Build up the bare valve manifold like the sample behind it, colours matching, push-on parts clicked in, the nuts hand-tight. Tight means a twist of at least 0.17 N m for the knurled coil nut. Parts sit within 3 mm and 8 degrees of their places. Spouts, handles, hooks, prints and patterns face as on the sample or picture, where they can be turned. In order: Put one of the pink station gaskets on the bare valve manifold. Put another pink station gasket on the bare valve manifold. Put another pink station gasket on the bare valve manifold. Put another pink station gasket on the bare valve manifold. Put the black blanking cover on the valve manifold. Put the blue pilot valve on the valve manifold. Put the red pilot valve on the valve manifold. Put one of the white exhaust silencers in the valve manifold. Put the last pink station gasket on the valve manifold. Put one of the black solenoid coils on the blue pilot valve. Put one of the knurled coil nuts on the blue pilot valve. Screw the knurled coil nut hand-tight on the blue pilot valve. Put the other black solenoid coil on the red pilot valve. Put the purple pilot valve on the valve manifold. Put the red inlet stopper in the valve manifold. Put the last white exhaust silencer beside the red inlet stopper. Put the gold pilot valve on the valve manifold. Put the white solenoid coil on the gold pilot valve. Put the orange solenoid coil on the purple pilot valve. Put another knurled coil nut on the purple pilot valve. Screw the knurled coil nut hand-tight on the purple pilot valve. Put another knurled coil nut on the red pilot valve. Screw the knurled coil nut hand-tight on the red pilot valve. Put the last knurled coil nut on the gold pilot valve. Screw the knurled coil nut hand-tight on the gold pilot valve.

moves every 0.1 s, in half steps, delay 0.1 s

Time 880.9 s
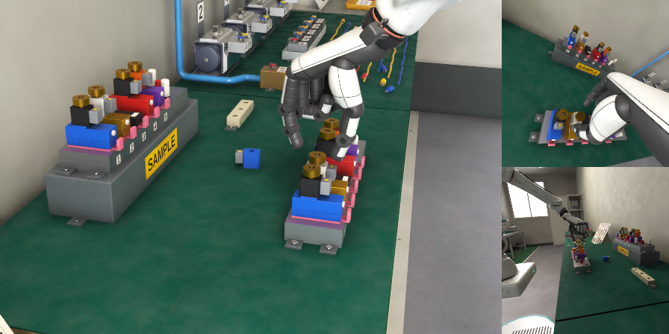C524 R526594484498600499420499560032t521530676i521604678m509563601r486558591l469556581e646493508

R501440502r500499502
R501444502t500498500i500502500l501499501
R501454502l500499501
R501468502
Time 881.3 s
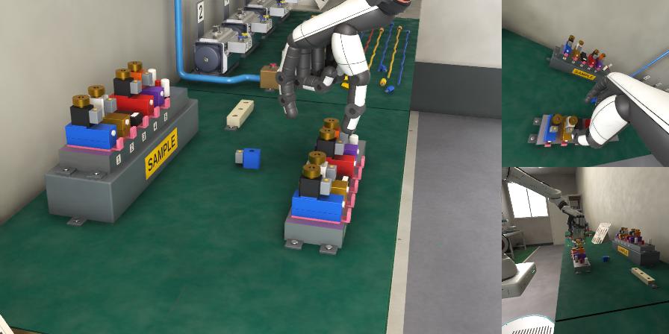C524 R526580484498600499420499560053t521516676i522617678m509562605r486557594l470556584e650493509

R501478502
R501490502
Rl501500500
hold
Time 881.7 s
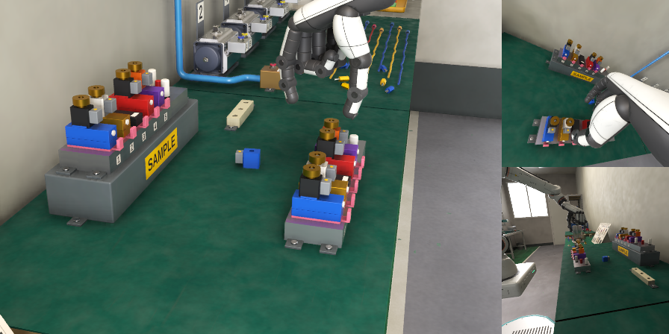C524 R526575484498600499420499560053t521515676i522617678m509562606r486557594l469555584e650493510

hold
hold
hold
hold
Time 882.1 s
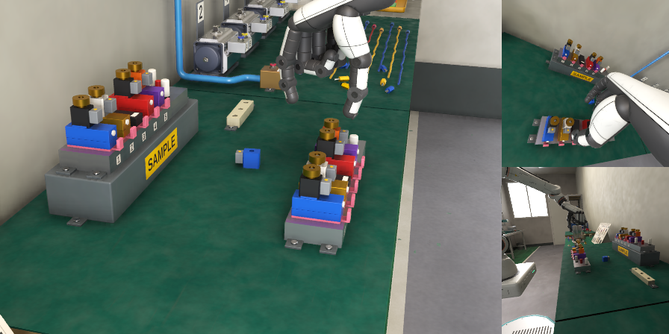C524 R526575484498600499420499560053t521515676i522617678m509562606r486557594l470555584e650493510

hold
hold
hold
hold
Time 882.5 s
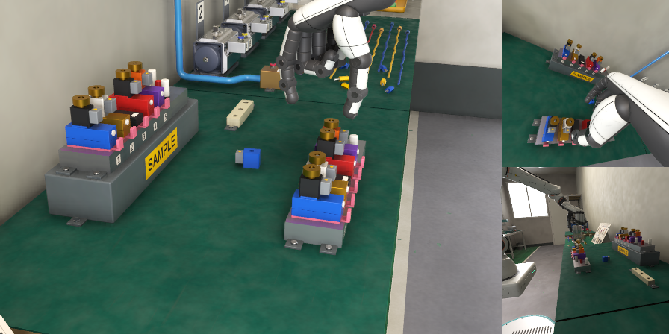C524 R526575484498600499420499560053t521515676i522617678m509562606r486557594l470555584e650493510

done
